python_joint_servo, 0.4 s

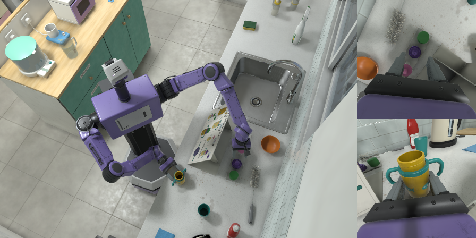R joints 85 -2 48 105 -151 -107 -17, 464 91 40, 93 30 -21, 31 -95 0, 60. L joints 154 48 1 93 124 55 -42, 542 440 169, 26 -12 -96, -43 -90 0, 56. Torso joints 840. Base. Camera 940 -27 1735, -43 15 -89, 44 89 -6
right.servo_j([1.481, -0.034, 0.832, 1.830, -2.635, -1.874, -0.289])
right.gripper.move(0.060)
left.servo_j([2.684, 0.838, 0.019, 1.627, 2.163, 0.967, -0.727])
left.gripper.move(0.056)
torso.move(0.840)
base.move(0.000, 0.000, 0.000)

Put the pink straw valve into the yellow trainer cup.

right.servo_j([1.482, -0.033, 0.832, 1.831, -2.635, -1.873, -0.289])
right.gripper.move(0.050)
left.servo_j([2.872, 0.944, -0.210, 1.695, 2.128, 0.933, -0.803])
left.gripper.move(0.051)
base.move(0.000, 0.000, -0.001)
